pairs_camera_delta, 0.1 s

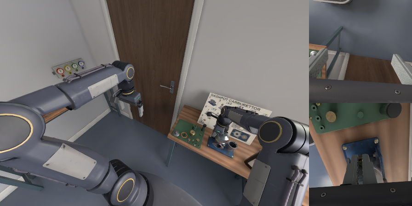R 414 215 716, 0 73 68, 61 -54 58, 6. L -123 39 551, 0 73 68, -90 -30 32, 110. Base. Camera 742, 0 -73 -68

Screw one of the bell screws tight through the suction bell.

R: position x=+0 y=+2 z=+2 rotation rx=-0.1 ry=+4.8 rz=+4.4 grip=+15 | L: position x=+0 y=+0 z=+0 rotation rx=+0.1 ry=+0.0 rz=+0.0
